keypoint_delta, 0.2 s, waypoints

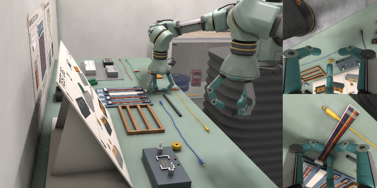R 86 447 1247, -1 100 2, 26 2 -97, 30, tips 0 -25 132, 18 11 131, -19 12 132. L 252 307 737, 0 100 0, 27 0 -96, 49, tips 0 32 133, 28 -16 133, -28 -17 134. Base. Camera 446, 1 35 94, 100 -3 0

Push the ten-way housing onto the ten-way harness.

R500501501505500485497499514t500504498i498498499m503496498 L500500501501499494499500503t500500500i500500500m500500500 B500501500
